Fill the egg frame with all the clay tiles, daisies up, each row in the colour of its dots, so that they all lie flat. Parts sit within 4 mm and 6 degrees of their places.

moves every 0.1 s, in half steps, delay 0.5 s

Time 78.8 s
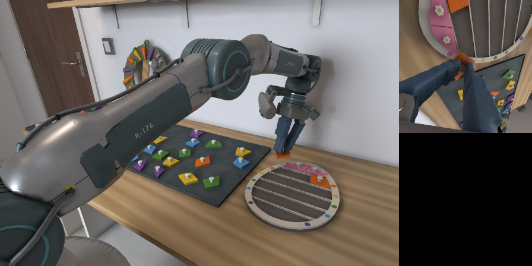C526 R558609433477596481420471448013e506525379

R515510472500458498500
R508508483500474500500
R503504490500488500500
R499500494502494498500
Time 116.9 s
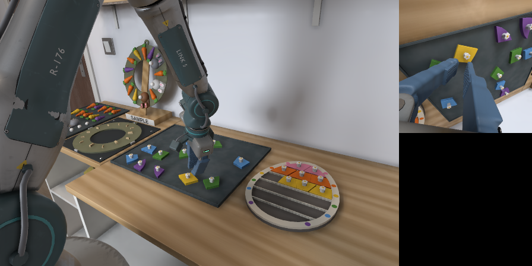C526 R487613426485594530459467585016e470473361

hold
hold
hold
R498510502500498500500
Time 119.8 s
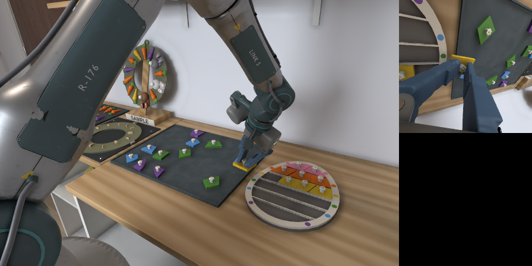C526 R529608424476591533431460560013e492483357

hold
hold
hold
R500512500500498502500
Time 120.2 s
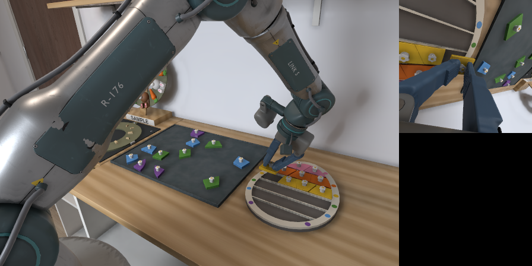C526 R545612422473590534424458550013e503492357

R498524500
R498526498
R498514498502500500500
R499504494
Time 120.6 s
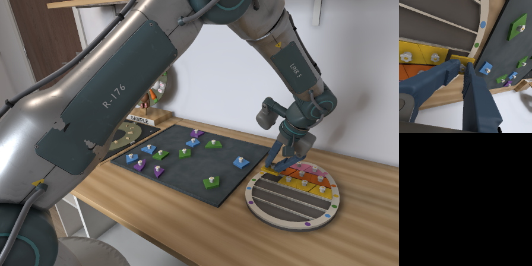C526 R546612422473590534424458550013e503493357

R501500494500500498500
R501502494495500494500
R498506498493500491500
R496504496495500492500
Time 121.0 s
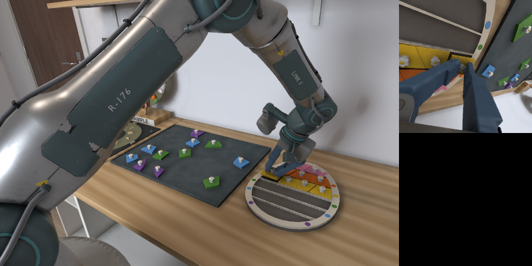C526 R546617422472590534424457549013e505496358

R495500494496500496500
R498500496489500507500
R498504500481500514500
R498506502485500512500
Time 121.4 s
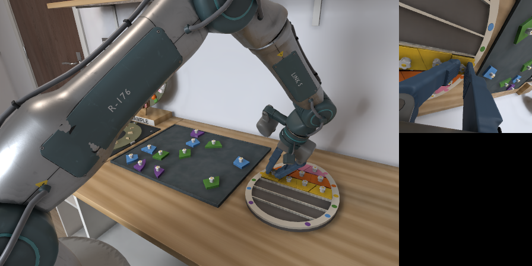C526 R546618422474591533423460550013e505496358

R498502502492500505510
R496498500500500500504
hold
hold
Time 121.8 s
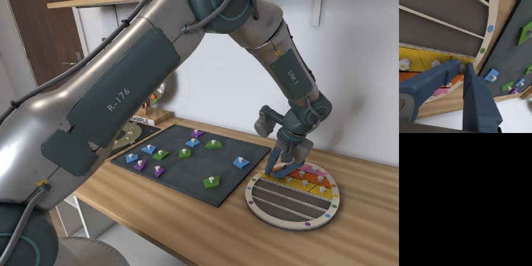C526 R546619421473593526423463552013e504496360

hold
R500498498
hold
hold
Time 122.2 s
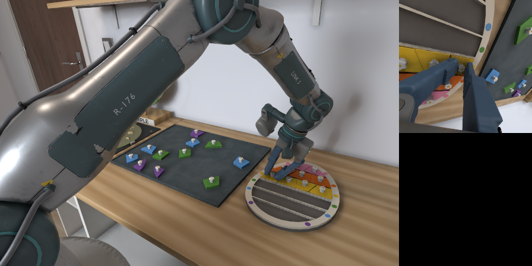C526 R545619422470593522425463554017e505500362

hold
hold
R498478498500500500500
R494460501500502500500
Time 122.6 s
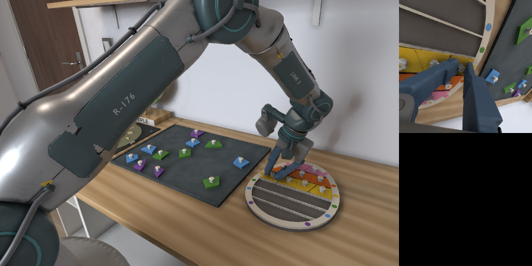C526 R546620422470593522425463554016e505500362

R475456511500512500500
R452468523500522500500
R422474540500538500500
R399478553500550500500
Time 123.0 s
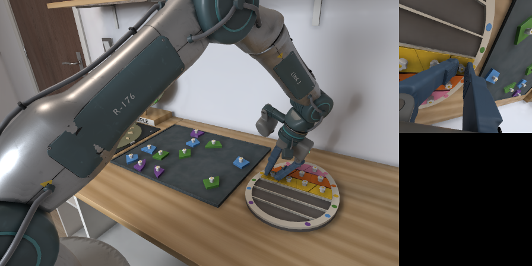C526 R546620422470593522425463554016e505500362

R385484558500556500500
R385490558500556500500
R387494558500556500500
R387496556500556500500
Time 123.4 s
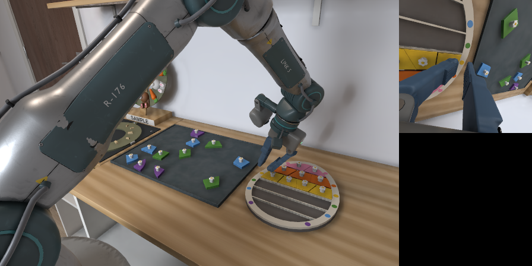C526 R539612425473593525431463562017e501494361

R385498556500556500500
R389498556500554500500
R399498551500550502500
R412498543500544502500
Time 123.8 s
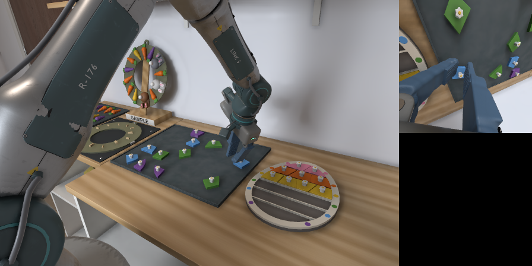C526 R517610437485593532460464584017e485483364

R420500538500542502500
R421502536500540502500
R423504536500540502500
R423506536500538500500
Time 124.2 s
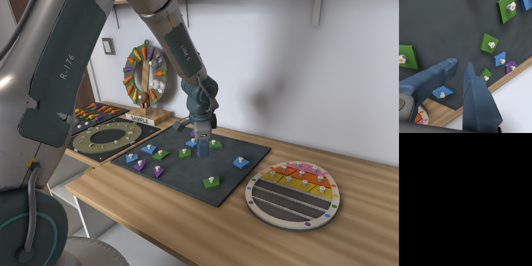C526 R494610449499594535495465594017e469478369

R423510538498540500500
R427514534500538500500
R446516524500528502500
R467512513500516502500
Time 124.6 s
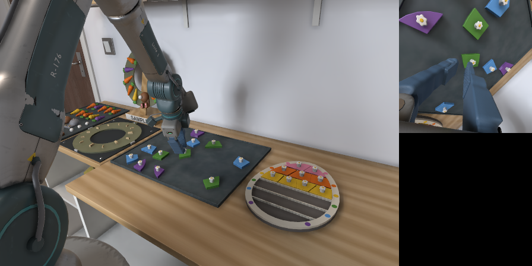C526 R477611457508594534522465591017e456478374

R486504503500508502500
R494498501
hold
hold
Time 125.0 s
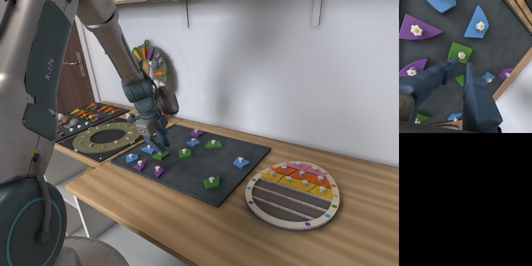C526 R462614464517594530545466583017e446481380

hold
R502512502
R504524504502502498500
R502526502
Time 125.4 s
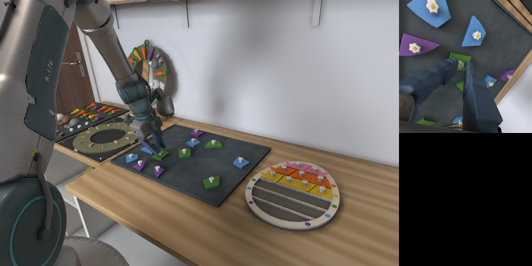C526 R459615465517594529549467580017e443483383

R500514500500500500500
hold
R500500498500500500492
hold
hold
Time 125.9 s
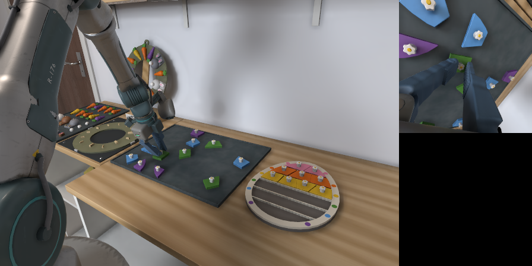C526 R460619466518594529550466580017e443485384

hold
R498494498
R498478498500500500495
R501460494500498500504
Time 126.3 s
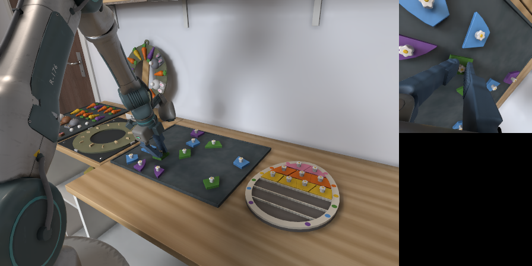C526 R460620466518594529549466580013e443487386

R520458482502490500500
R543468467502482500500
R566478453500476502500
R575480446500472502500
R577482444502470502500
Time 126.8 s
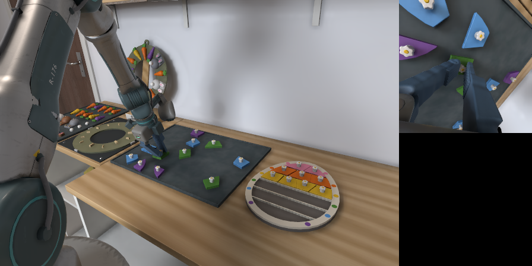C526 R460619466518594529550466580012e443486385

R575486444502468502500
R575490446500468502500
R579492444500466502500
R586492435500464502500
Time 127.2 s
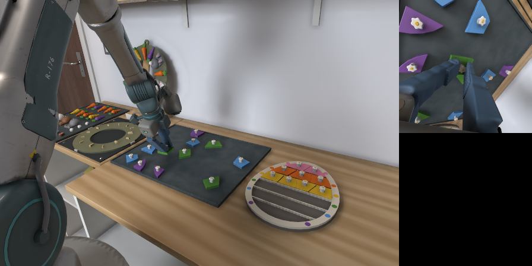C526 R468613461514594531541466585013e448480378

R595492428502460502500
R603494425500456502500
R607496423500456502500
R608496418500456502500
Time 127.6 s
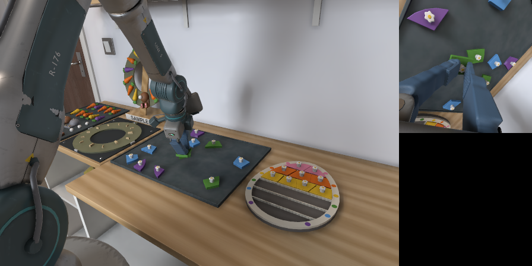C526 R484610450505594534523465591013e459476371

R608494418500456502500
R608494418498454502500
R608496418498454502500
R608498416498456502500
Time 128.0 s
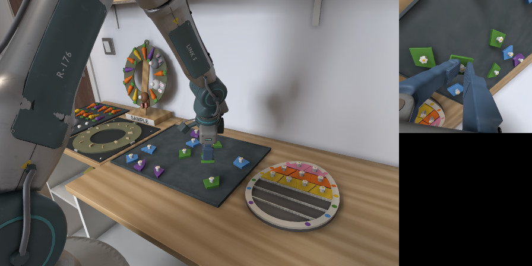C526 R503609437493593535498465594013e473476363

R608500416498456502500
R608502418496456502500
R606506421496456500500
R595510428498462500500
